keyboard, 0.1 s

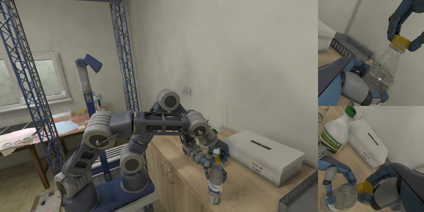R 203 414 522, 0 100 0, 93 0 36, 23, tips 13 21 104, 16 57 106, 4 56 106, -10 49 102. L 199 512 526, -19 17 -97, -98 2 20, 48, tips 15 -11 105, 17 -71 105, 4 -70 105, -10 -70 102. Camera 1540, -3 30 95, 100 9 0

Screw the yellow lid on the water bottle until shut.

R> d1 e8 x15 L> x15
